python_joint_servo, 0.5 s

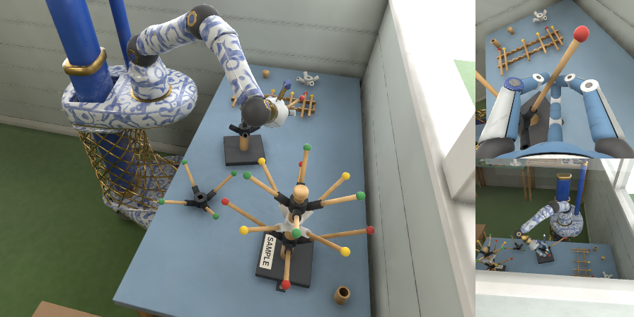R joints 26 54 -34 69 72 103 0, 557 -219 177, 33 76 -56, 52 -64 -56, 9, tips 0 -18 147, 8 6 144, -7 7 144. Torso joints 456. Base. Camera 470 -1069 819, -4 70 -71, 100 7 1
arm.servo_j([0.461, 0.949, -0.593, 1.210, 1.258, 1.794, -0.007])
arm.gripper.move(0.009)
arm.move_thumb(0.000, -0.018, 0.147)
arm.move_index(0.008, 0.006, 0.144)
arm.move_middle(-0.007, 0.007, 0.144)
torso.move(0.456)
base.move(0.000, 0.000, 0.000)

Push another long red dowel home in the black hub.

arm.servo_j([0.316, 0.814, -0.667, 1.211, 1.227, 1.601, 0.161])
arm.gripper.move(0.019)
arm.move_thumb(0.000, -0.018, 0.146)
arm.move_index(0.015, 0.009, 0.146)
arm.move_middle(-0.015, 0.009, 0.146)
